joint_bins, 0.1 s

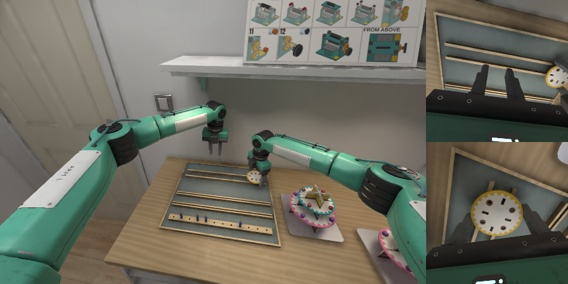R joints 83 18 -94 65 86 -81 -73, 724 -102 46, 0 0 -100, -86 -50 0, 85. L joints 90 15 -92 57 91 -89 43, 755 98 147, 0 -1 -100, 2 -100 1, 30. Torso joints 664. Base. Camera 146 14 614, 82 13 -55, 15 -99 0

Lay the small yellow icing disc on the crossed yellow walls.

133 136 131 140 130 122 131 178 128 128 128 128 128 128 128 70 128 128 128 128
